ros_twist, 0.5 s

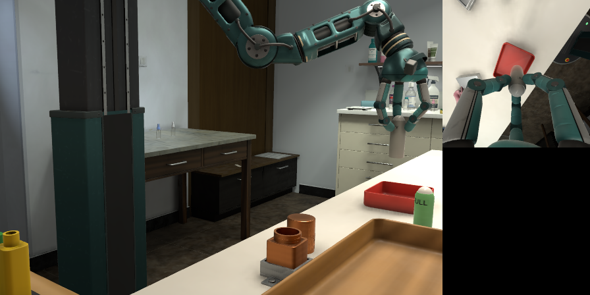R 578 149 184, 0 0 -100, -95 30 0, 26, tips 0 -19 152, 19 11 152, -19 11 152. Base. Camera 647 -890 274, -43 89 -15, 90 43 1

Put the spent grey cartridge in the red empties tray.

twist: {linear: {x: 0.002, y: -0.004, z: -0.001}, angular: {x: 0.00, y: 0.00, z: 0.00}}
gripper: {position: 0.011}
thumb: {thumb_x: 0.000, thumb_y: 0.000, thumb_z: 0.000}
index: {index_x: 0.000, index_y: 0.002, index_z: -0.002}
middle: {middle_x: 0.000, middle_y: 0.000, middle_z: 0.000}
cmd_vel: {linear: {x: 0.004, y: 0.000}, angular: {z: 0.079}}
